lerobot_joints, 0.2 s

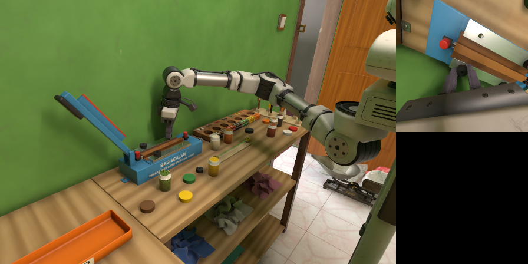R joints 24 102 -86 84 95 -92 22, 806 184 87, 13 -1 -99, -62 78 -9, 24. Torso joints 511. Base. Camera 149 743 495, 61 -67 -42, -73 -68 4
{"j1.pos": 24.1, "j2.pos": 102.3, "j3.pos": -86.2, "j4.pos": 84.4, "j5.pos": 95.2, "j6.pos": -91.8, "j7.pos": 21.7, "grip.pos": 22, "t1.pos": 511.3, "forward.pos": 0.0, "left.pos": 0.0, "turn_left.pos": 0.0}

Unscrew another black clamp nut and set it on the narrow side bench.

{"j1.pos": 23.9, "j2.pos": 101.9, "j3.pos": -85.9, "j4.pos": 84.3, "j5.pos": 94.8, "j6.pos": -92.2, "j7.pos": -5.9, "grip.pos": 19, "t1.pos": 511.8, "forward.pos": 0.0, "left.pos": 0.0, "turn_left.pos": 0.0}
